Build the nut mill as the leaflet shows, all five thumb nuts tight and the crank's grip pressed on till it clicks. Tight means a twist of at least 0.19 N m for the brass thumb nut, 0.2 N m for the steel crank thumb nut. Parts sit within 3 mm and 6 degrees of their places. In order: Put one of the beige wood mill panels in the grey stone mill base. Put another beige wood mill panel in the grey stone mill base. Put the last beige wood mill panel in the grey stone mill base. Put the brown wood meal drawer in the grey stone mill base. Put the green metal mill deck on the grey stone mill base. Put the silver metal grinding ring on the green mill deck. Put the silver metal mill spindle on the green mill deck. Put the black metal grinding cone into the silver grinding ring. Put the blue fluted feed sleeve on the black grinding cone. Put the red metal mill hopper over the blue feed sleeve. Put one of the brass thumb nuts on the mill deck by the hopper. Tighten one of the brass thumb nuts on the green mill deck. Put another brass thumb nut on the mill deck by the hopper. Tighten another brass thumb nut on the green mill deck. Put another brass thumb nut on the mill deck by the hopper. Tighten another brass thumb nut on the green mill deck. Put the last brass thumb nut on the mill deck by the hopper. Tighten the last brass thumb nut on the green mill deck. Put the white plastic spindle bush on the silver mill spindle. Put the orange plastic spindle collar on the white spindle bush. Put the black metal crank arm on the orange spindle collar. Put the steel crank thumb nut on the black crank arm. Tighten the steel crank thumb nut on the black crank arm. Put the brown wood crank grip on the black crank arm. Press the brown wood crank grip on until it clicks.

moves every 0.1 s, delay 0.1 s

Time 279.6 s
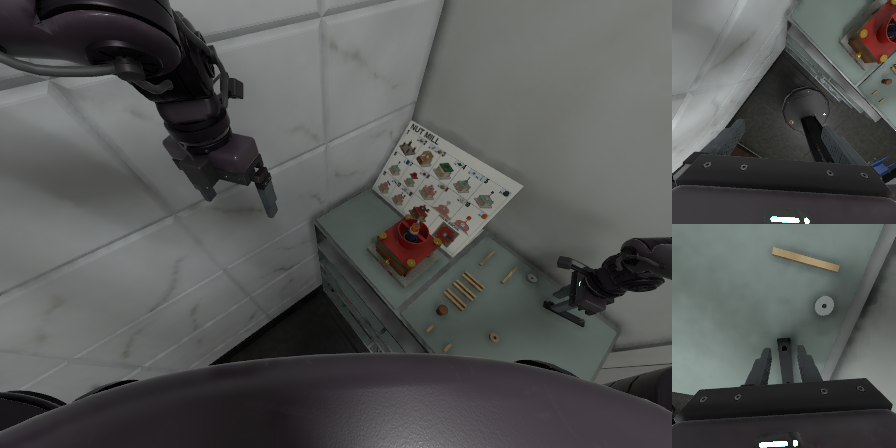C555 R662677299500600500556500583035e629558252 L459581312500600500596500470110e402499263

R501513498
R500518499
R500516499
R499510498
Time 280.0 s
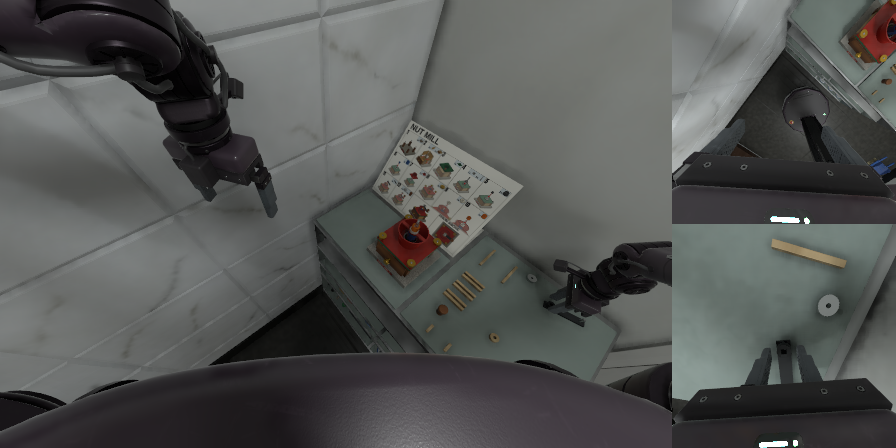C555 R663682299500600500556500583035e628561255 L459581312500600500596500470110e402499263

R499503498
hold
hold
R499499499501500500464
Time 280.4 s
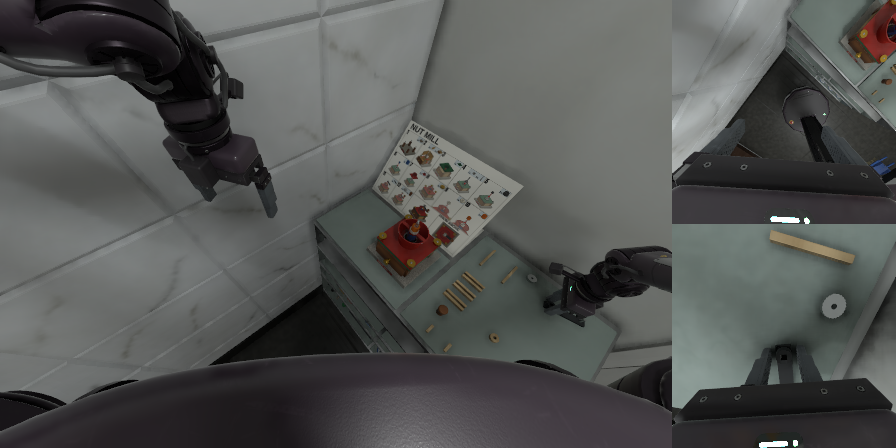C555 R663685299500600500556500583035e627562257 L459581312500600500596500470110e402499262

hold
R499499499500500500500
hold
hold
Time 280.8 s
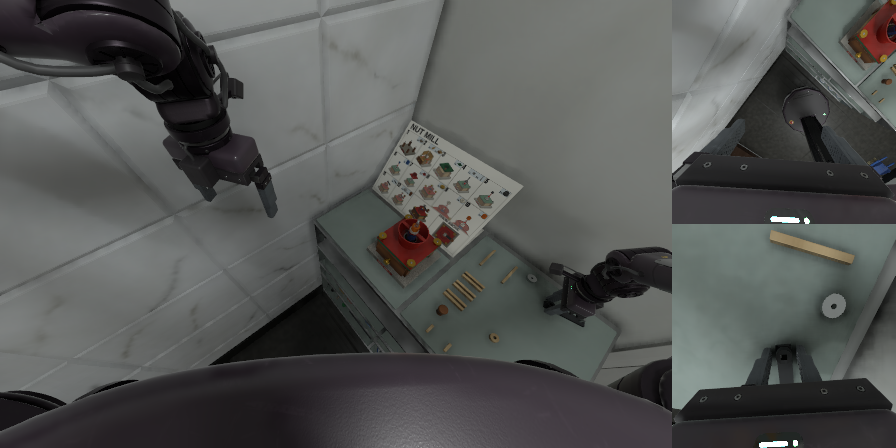C555 R663686299500600500556500583027e627562257 L459581312500600500596500470110e402499263

hold
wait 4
R499498500
hold
hold
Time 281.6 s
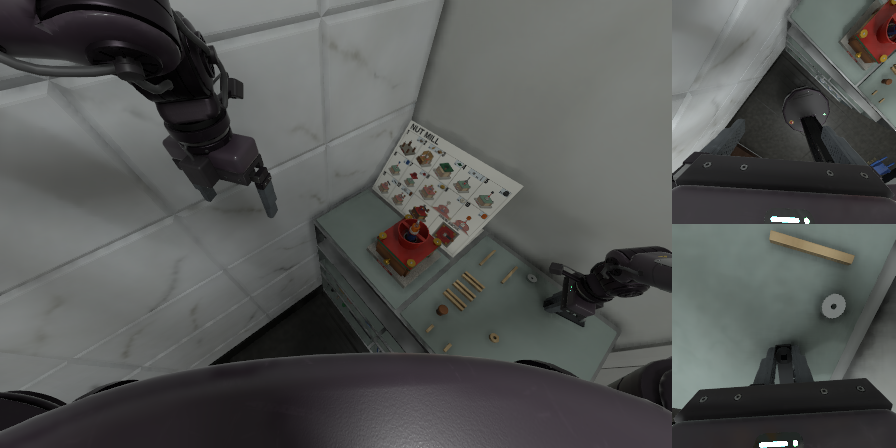C555 R663685299500600500556500583021e627562257 L459581312500600500596500470110e402499262

R499498499
hold
R498496499
R497488499
R494478501
R481472507500502500500
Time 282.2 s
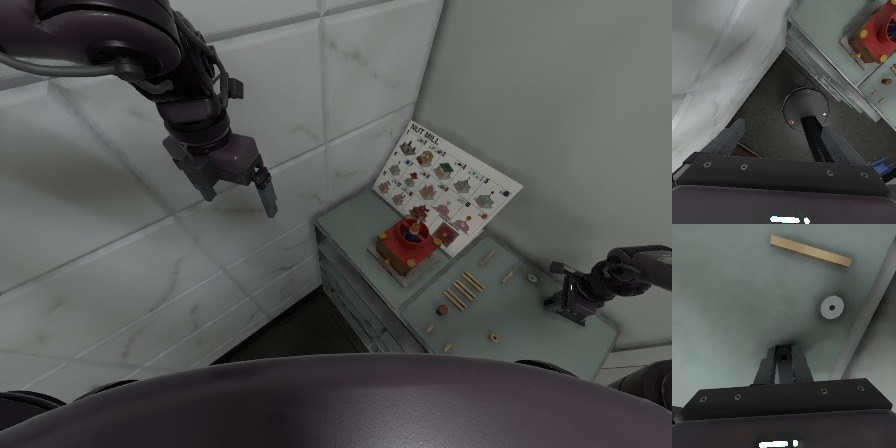C555 R662683299500600500555500583021e628561255 L459581312500600500596500470110e402499262

R466471512500503500500
R456471517500504500500
R452472519499504500500
R450473521499504500500
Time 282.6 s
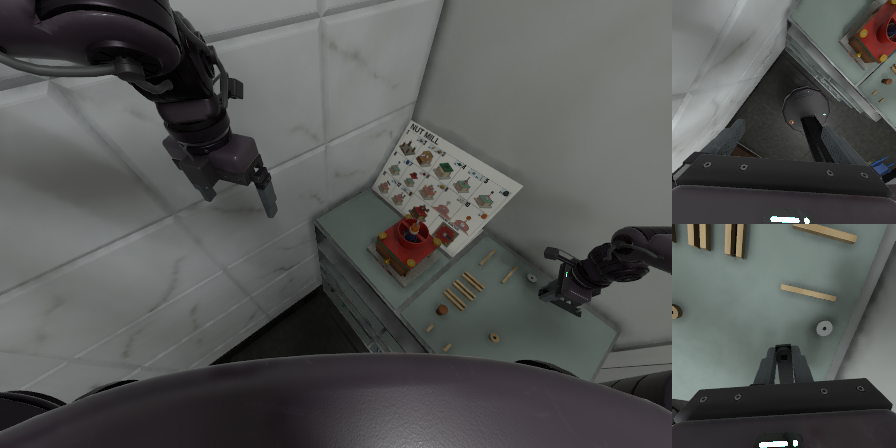C555 R650671305500600501559499581021e630557247 L459581312500600500596500470110e402499263

R450474521500504500500
R450474520500504500500
R450473519500504501500
R449473519500504501500
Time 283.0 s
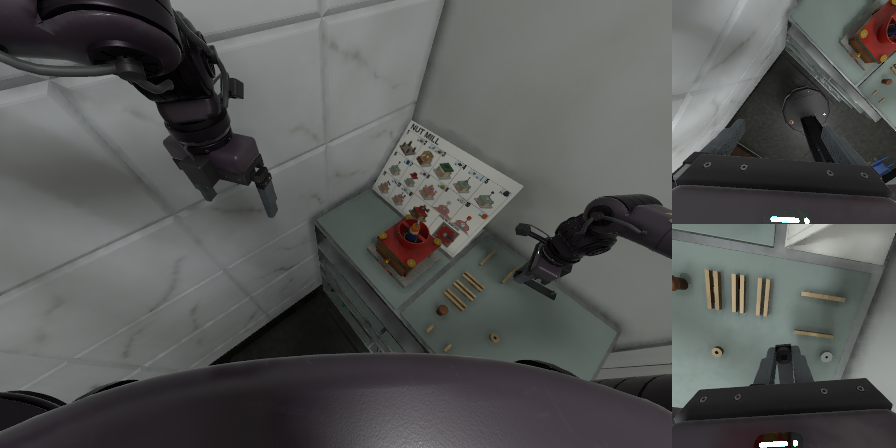C555 R628660314501600500564499577021e630555248 L459581312500600500596500470110e402499262

R449473520500504500500
R449474521500504500500
R449475521500504500500e490493534 Le502500502
R449476521500504500500
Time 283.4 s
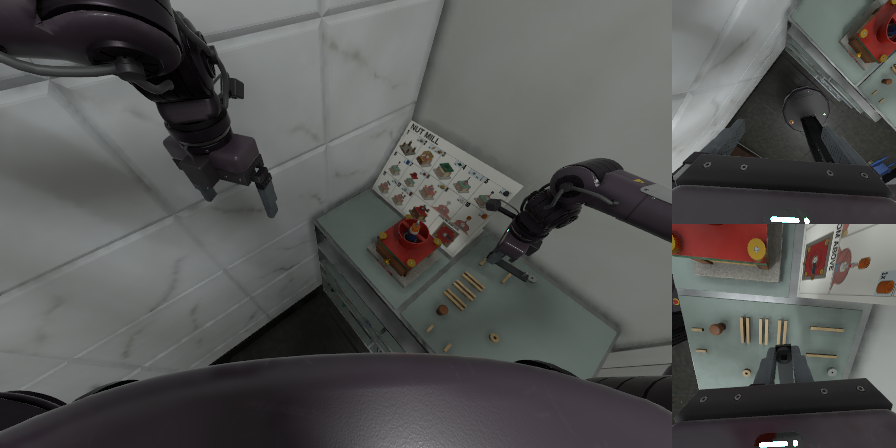C555 R606649323500600500569499573021e628554257 L459581312500600500596500470110e402499263

R449476520500504500500
R448477519499504501500e480485539
R448477520500504501500e473472542
R450477521500504500500e469468540
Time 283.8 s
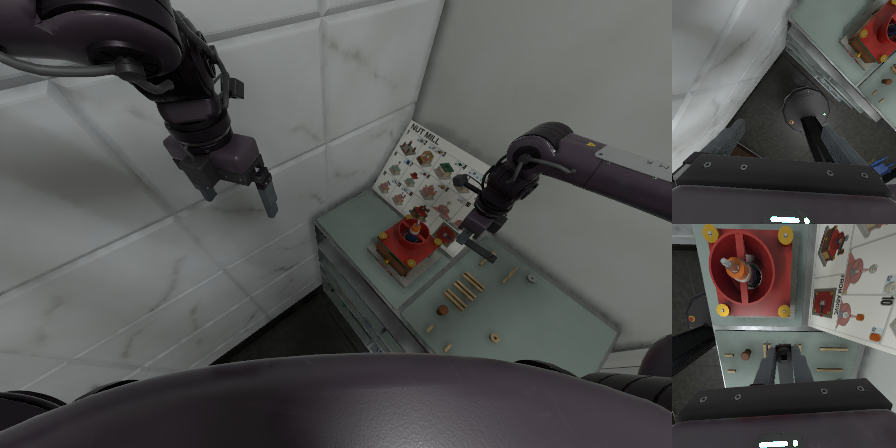C555 R584639332500600500573500568021e621550272 L459581312500600500596500470110e402499262

R452479519500504500500e467473536
R458485516500504500500e469481530
R467492512500503500500e474491524
R481501507e484499515
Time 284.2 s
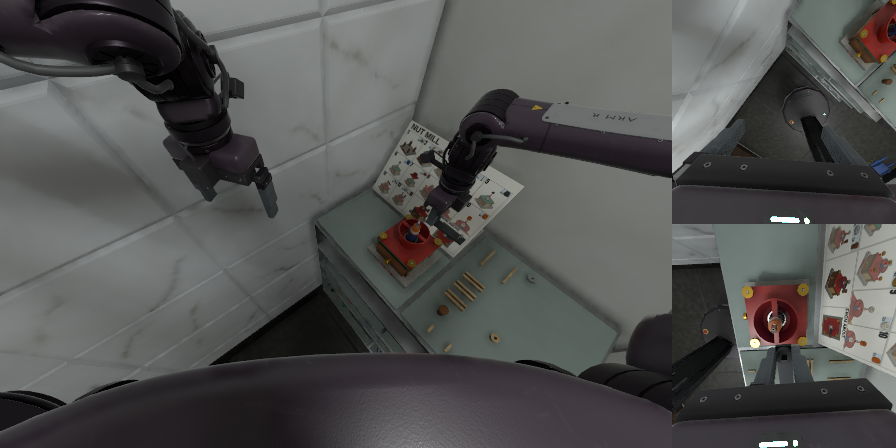C555 R564630341500600500577500564021e609538287 L459581312500600500596500470110e403499262

R493508502
R499507499
hold
hold
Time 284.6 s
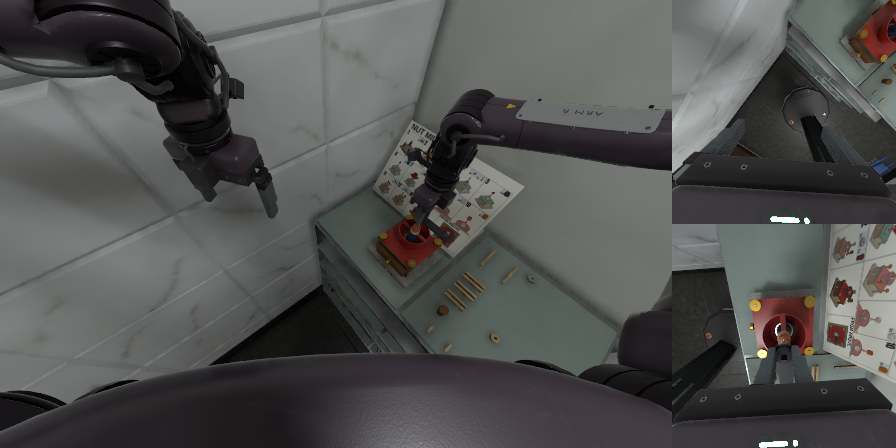C555 R559632343500600500578500563021e605538291 L459581312500600500596500470110e403499262

hold
R499500499
hold
hold
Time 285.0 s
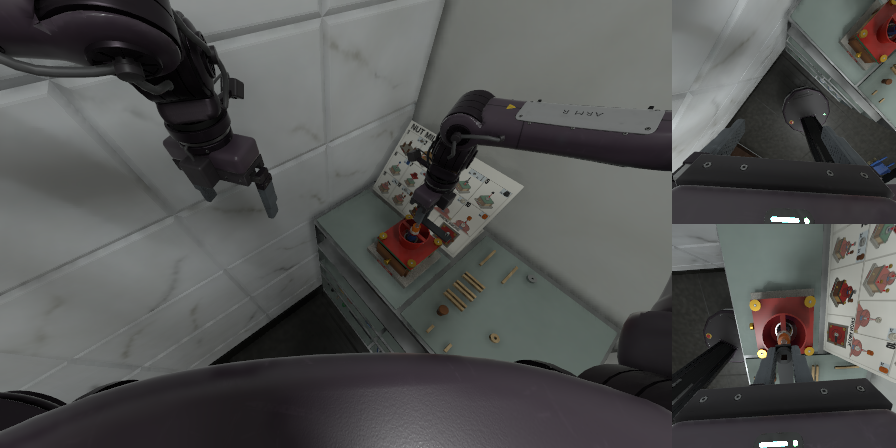C555 R559632343500600500578500563021e605538291 L459581312500600500596500470110e403499262

hold
hold
hold
R500499498
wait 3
R500500498
R500503498
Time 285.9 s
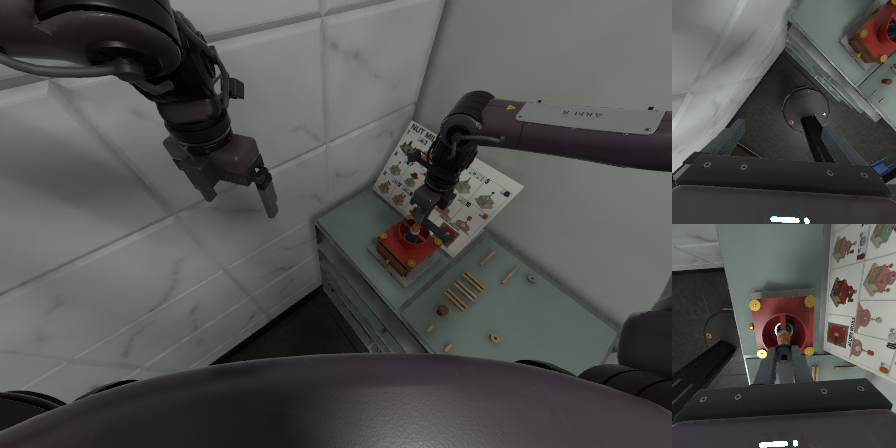C555 R559633343500600500578500563021e605538291 L459581312500600500596500470110e403499262

R500505498500500499500
R499505499
R499504499
R500504499
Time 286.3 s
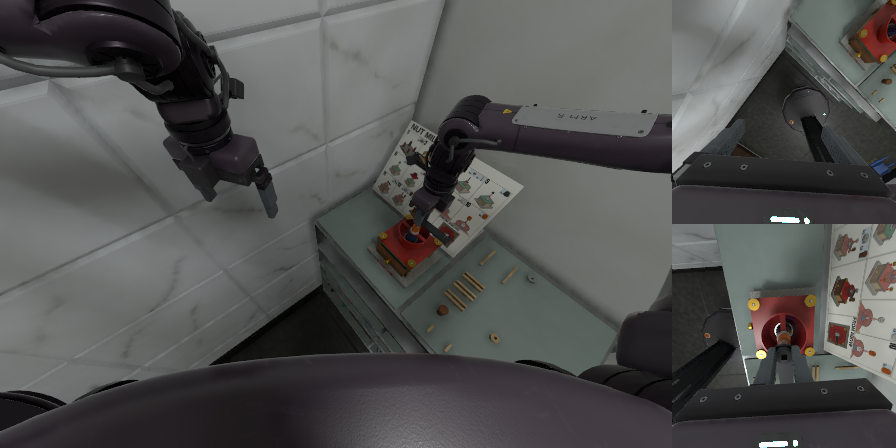C555 R559635343501600500578500563021e605539291 L459581312500600500596500470110e403499262

R500505499
R500505498
R500503498
R499502499
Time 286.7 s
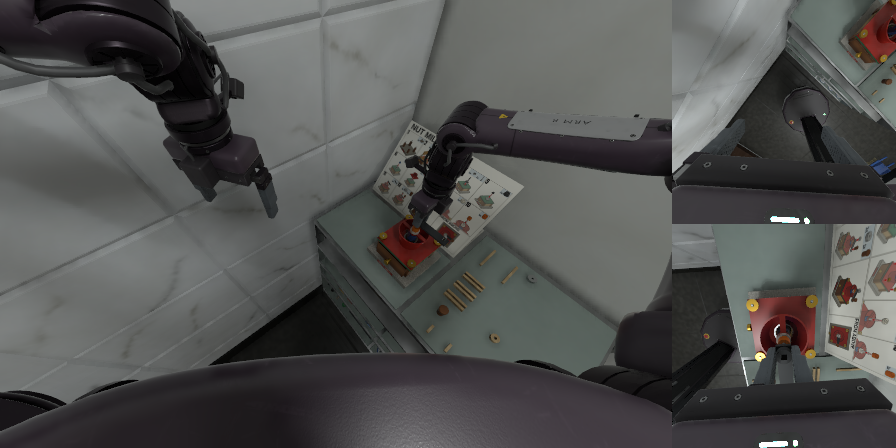C555 R559637343501600500578500563021e604540292 L459581312500600500596500470110e403499262

R499502499
R500503499
R500502499
R500502499
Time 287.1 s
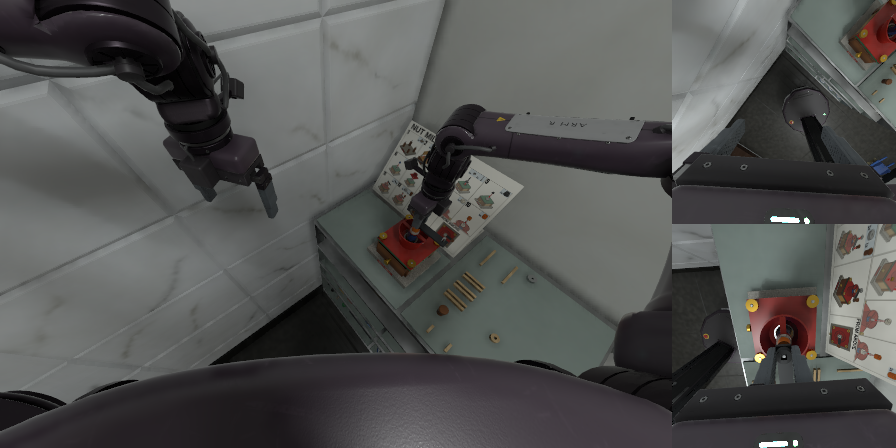C555 R559639343501600500578500563021e604541292 L459581312500600500596500470110e403499262

R499503499
R499504498
R500504498500500500510
R500503499500500500509
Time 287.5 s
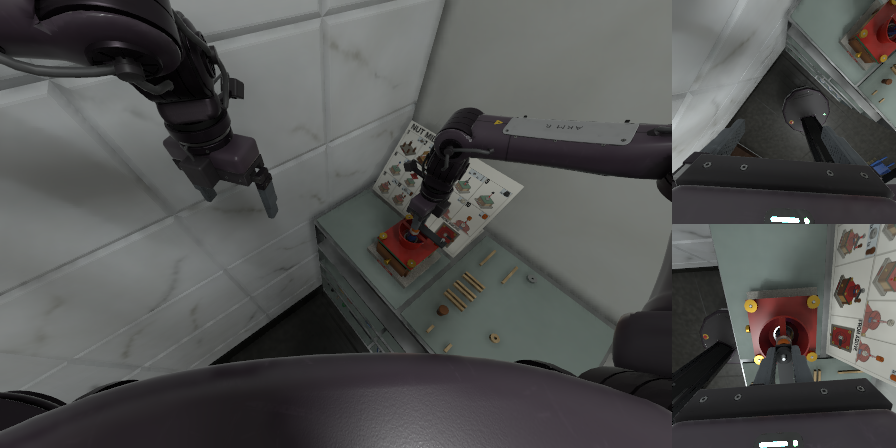C555 R559640343501600500578500563021e604542292 L459581312500600500596500470110e403499262

hold
hold
hold
hold
R499487498
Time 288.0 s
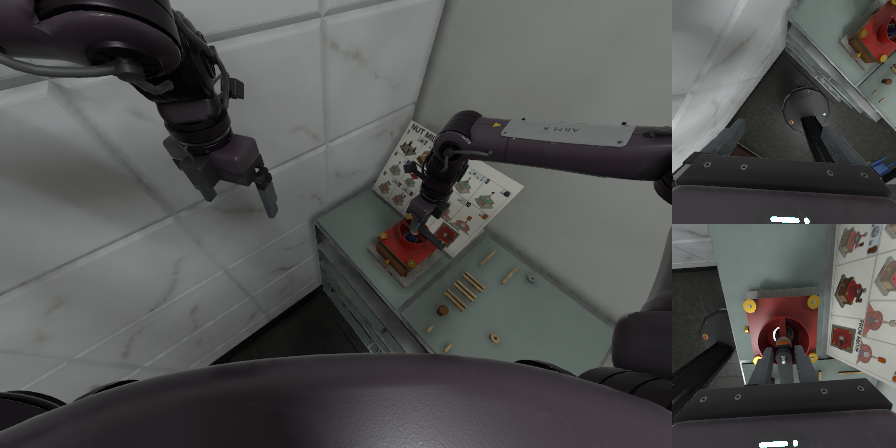C555 R559641343501600500578500563030e604542292 L459581312500600500596500470110e403499262

R500475498
R502467498500498500500e501484495
R506466497500494500512
R520480494500482500500
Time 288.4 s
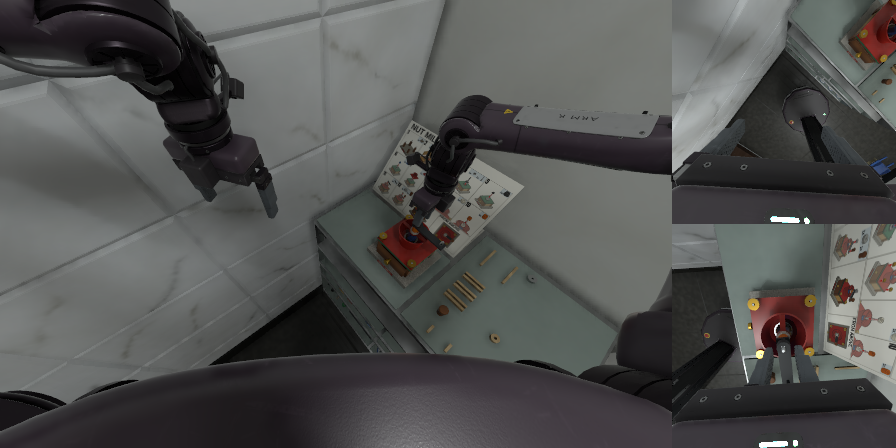C555 R559632343501600500577500564030e605538290 L459581312500600500596500470110e403499262

R535499491500469500500
R547513488499459500500
R552520488500454500500e520506478
R554524487500452500500e519507477
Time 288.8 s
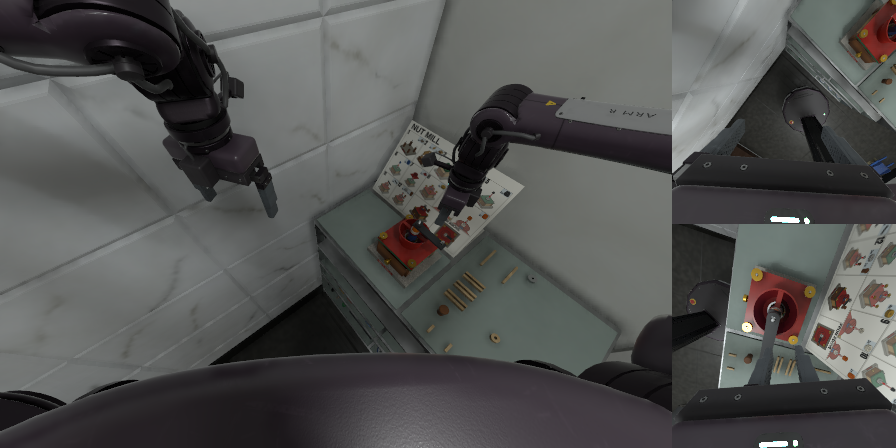C555 R573630340501600500544500590036e613537282 L459581312500600500596500470110e403499262

R553525486500452500500e516508479
R551526487500452500500
R550526488500453500500e513517482
R549526487500454499500e511521484
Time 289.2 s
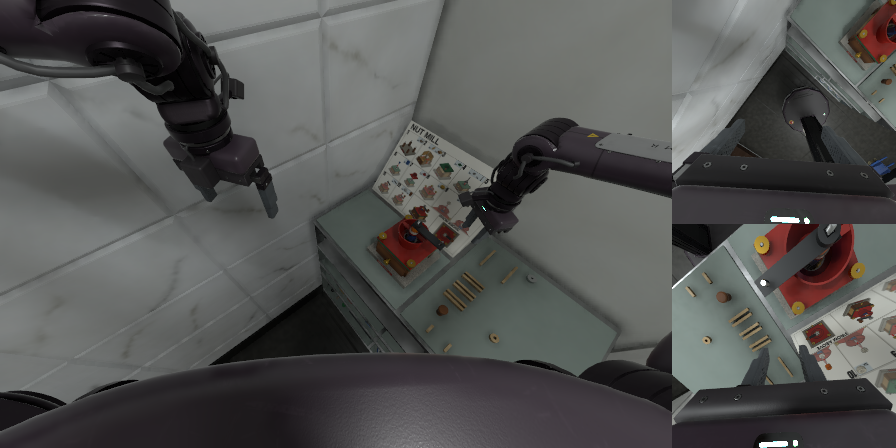C555 R596642335500600500473500596042e621541272 L459581312500600500596500470110e402499262

R550526487501454499500e510521484
R550526488501454500500e507520488
R550527487500454500500e505518492
R549528487500453500500e502516496 Le502501501
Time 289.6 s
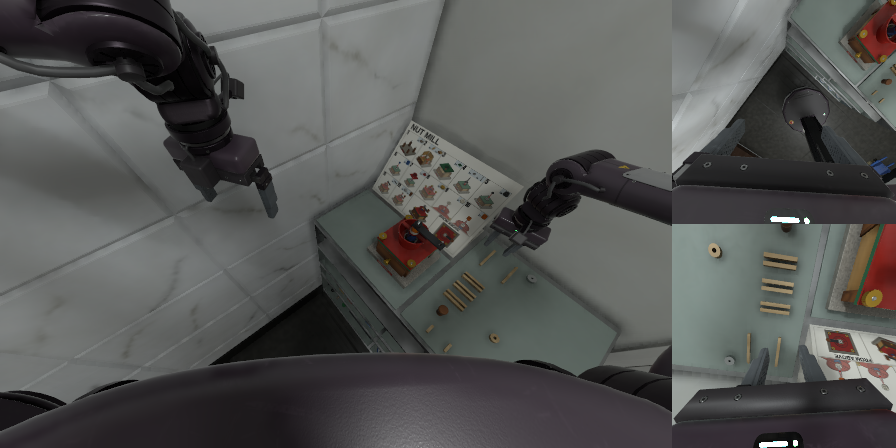C555 R619654330500600500418500557042e626550264 L459582312500600500596500470110e402499262

R550528488501453500500e500515502
R550528488501454500500e497514507
R548528487501455499500e495513512
R542525489501460499500e494517514
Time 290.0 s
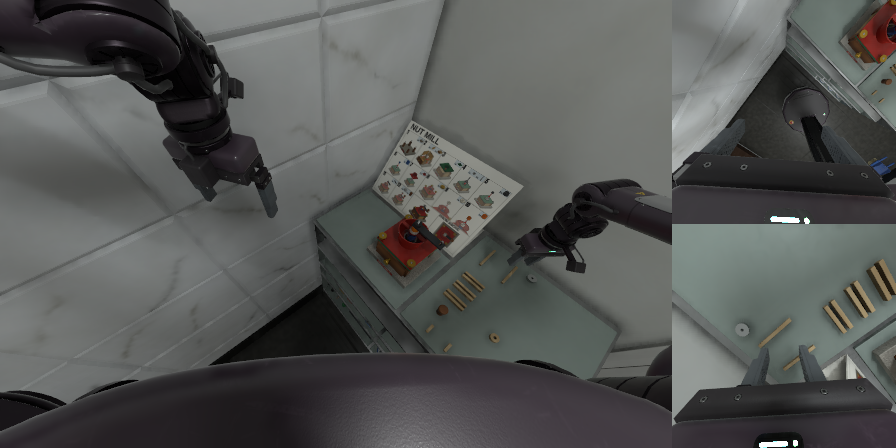C555 R641667325500600500400499490042e626557264 L459581312500600500596500470110e402499262

R534520491500467500500
R524514493500476500500
R515507496501484499500
R507503497501491499500
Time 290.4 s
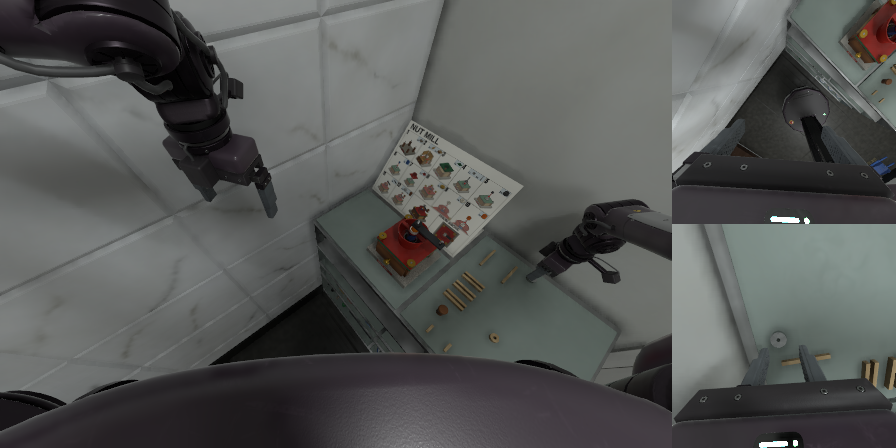C555 R657676321499600499417499444042e622563269 L459581312500600500596500470110e402499262

R502501498
hold
hold
R499498499
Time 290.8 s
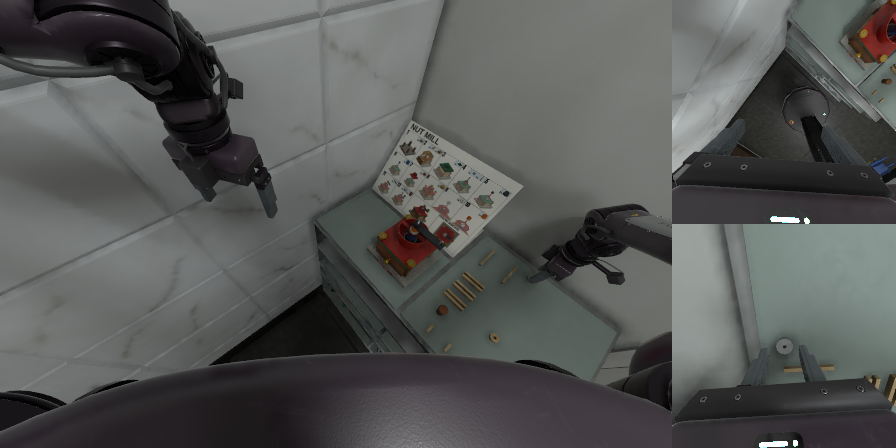C555 R659678321500600500422500437042e622564270 L459581312500600500596500470110e402499262

hold
hold
R498498499
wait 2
R499507498
R498516497
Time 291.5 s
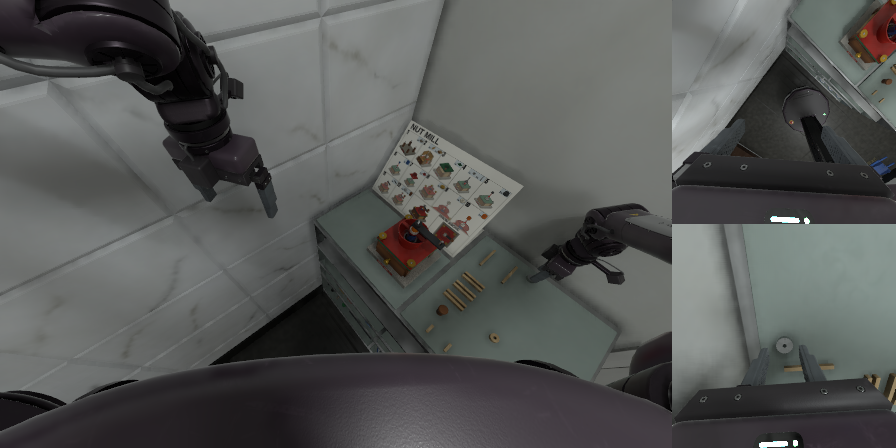C555 R659678321500600500422500437042e622563270 L459581312500600500596500470110e402499262

R498517498
R499512499
R499506498
hold
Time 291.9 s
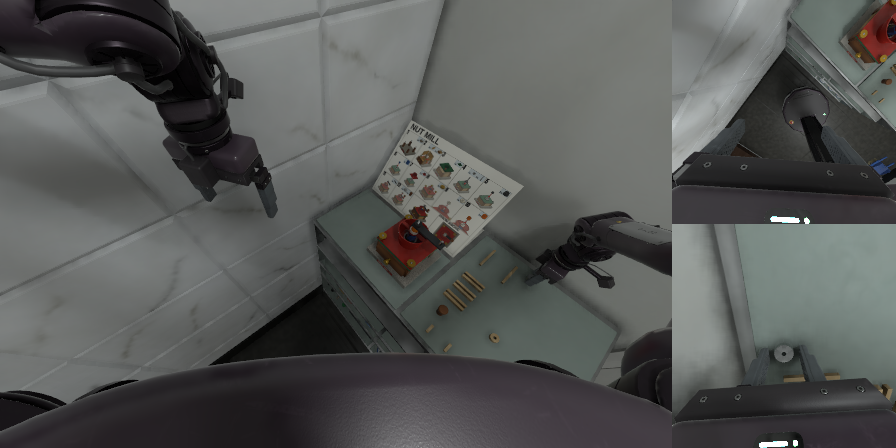C555 R659684320500600500422500437042e620568272 L459581312500600500596500470110e402499262

hold
R499498499500500500460
R499498499500500500460
R498499499500500500460
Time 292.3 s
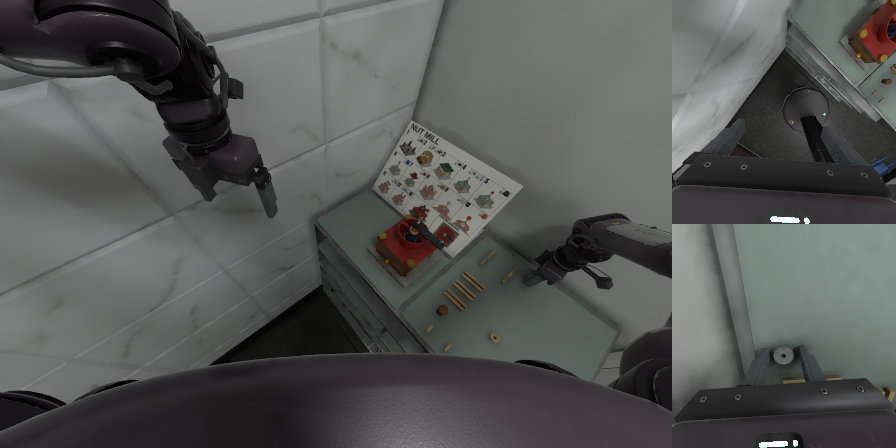C555 R659685320500600500422500437042e620569272 L459581312500600500596500470110e402499262

hold
R499498499500500500467
R499498498
hold
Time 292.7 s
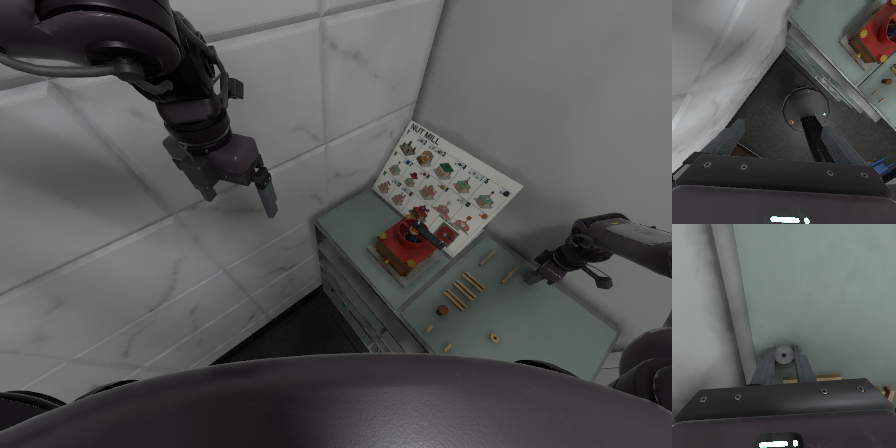C555 R659685320500600500422500437026e619569272 L459581312500600500596500470110e402499262

hold
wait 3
R498486499 L509505499503502497460
R494474500500498500500 L521512500506504493460
R481467503500494500500 L532518501508506490460
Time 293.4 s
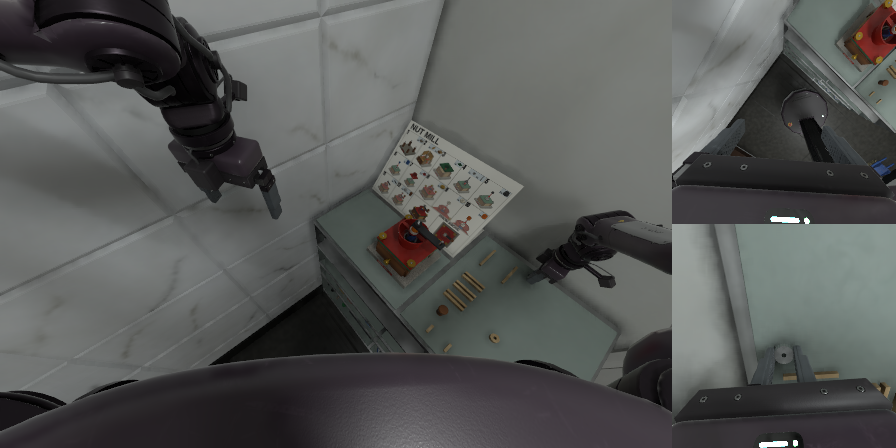C555 R659681320500600500422500437026e620567271 L462583312503600503595498468110e401500262

R465465506500489500500 L540522502510507487500
R454466509500485500500 L544523503512507486500e498514516
R449468510499482500500 L544523503513507486460e502512517
R446469511499481500500 L544523502513508487460e506513521
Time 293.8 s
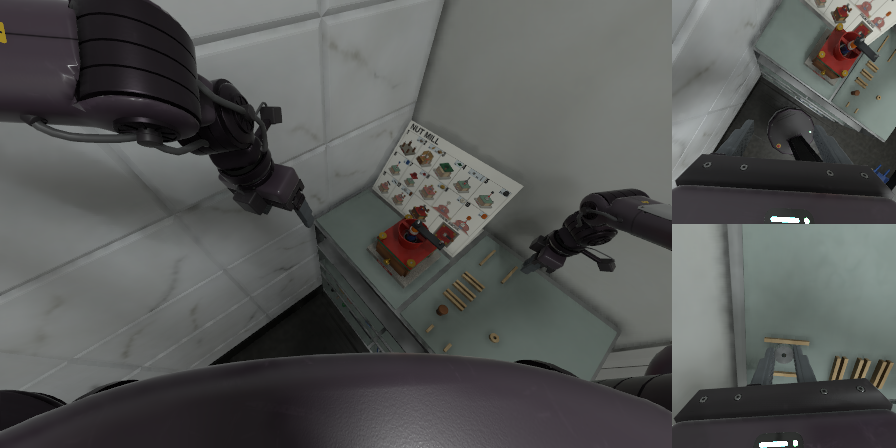C555 R643667324500600501435501424026e626557263 L480593314521596517590487458078e399506268

R446469511500482501500 L545522502513508487460e509514524
R446470511500482501500 L545522502514507487470e513515526
R446471511499482500500 L544522502515506487500e517517528
R445471511499482500500 L544522502515506488500e521520531
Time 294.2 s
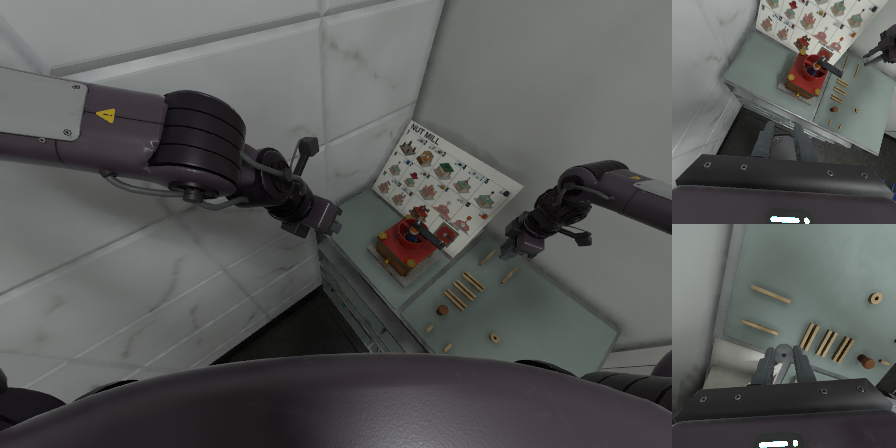C555 R620654329500600501459500409026e626553261 L500603316541586531582481445026e403511278

R445471511500482500500 L543521502515507488500e523524531
R445472511500481500500 L543521502515506488500e525528531
R445472511500481500500 L543521501516505489500e528534531
R444473511500481500500 L543521501516505489500e530538528
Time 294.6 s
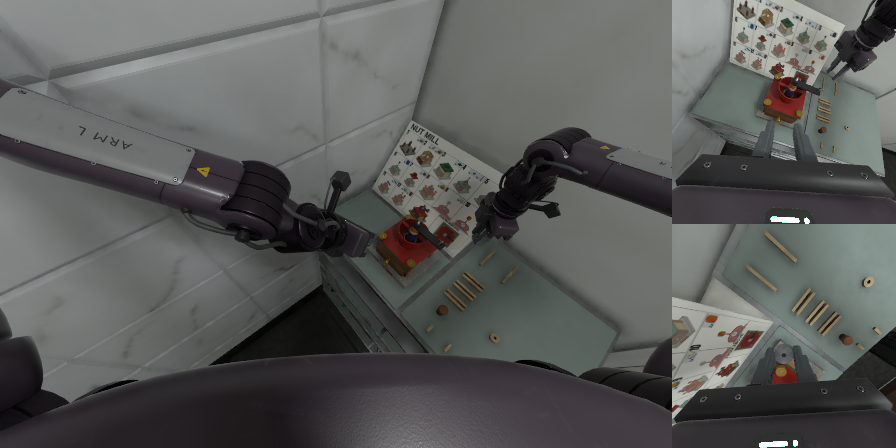C555 R596642334501600500487500401026e623549268 L519612317558569544573481434026e414521291

R444473512500481501500e477481532 L543521501516505489500e533539525
R444477511499482501500e473479533 L542520501517505489500e537540522
R445480511500482500500e470479533 L542520501517504490500e538549517
R452487508500484500500e470482529 L542521501517503490500e537560512
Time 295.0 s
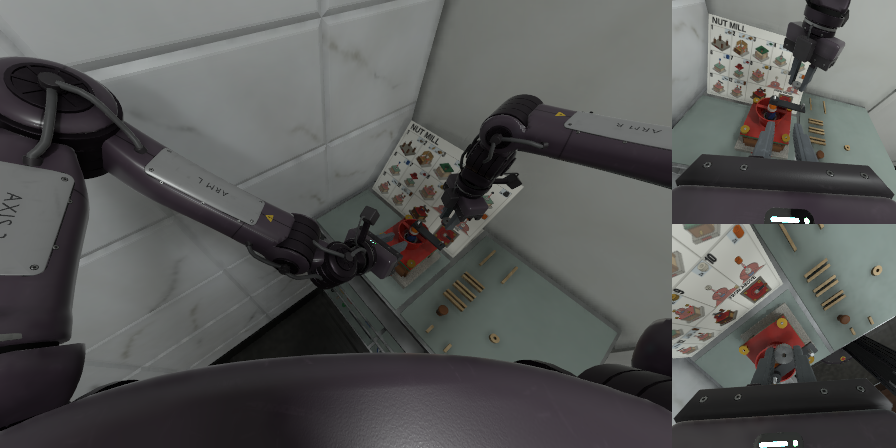C555 R572632340500600500515500401026e615541281 L539622318570547553565487425026e428537302

R461493507500487500500e474488523 L541520501517503490500e537565505
R477502504500492500500e483497515 L536518501516502491500e533560497
R491509500 L532515501514502493500e526554492
R498507499 L527512503510501495500e518544490
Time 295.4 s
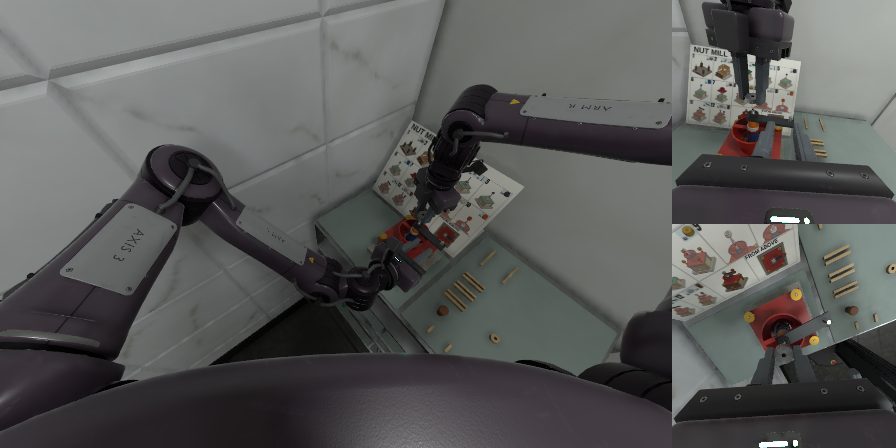C555 R559631342501600500531500405026e605536290 L556630319577525559562496421026e444563304

R499502499 L522510506506501497500e511533491
L518509509e506526492
L516508511501500499500e504523491
L515508512e505522490
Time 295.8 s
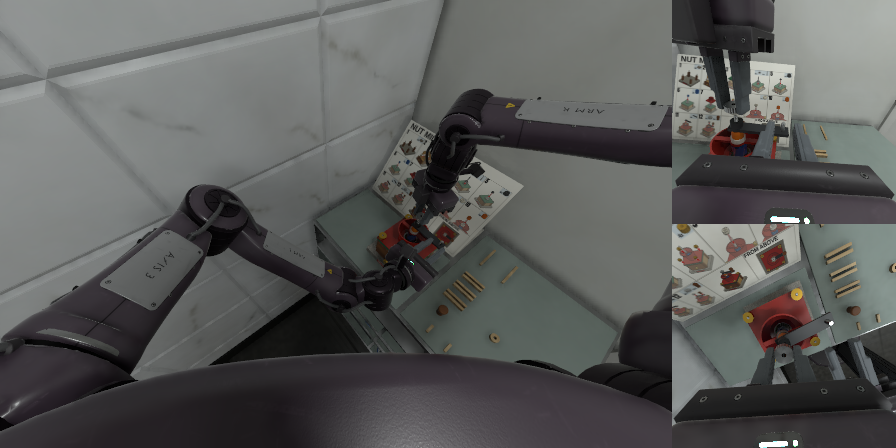C555 R558632343500600500531500405026e604537291 L566634323578517560561500421026e449578301

L515508511e505520490
L513507509e505516492
L509504506e504511494
L504501502
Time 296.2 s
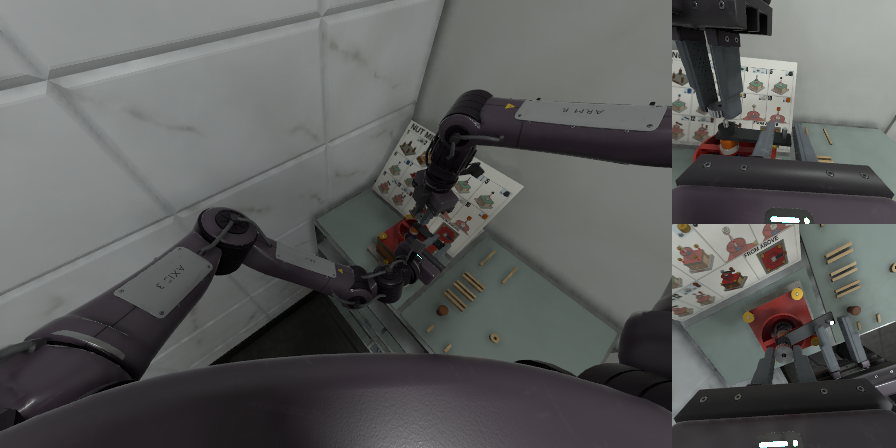C555 R558632343500600500531500405026e604537291 L572638328578517560561500421026e452587297

hold
hold
hold
hold
hold
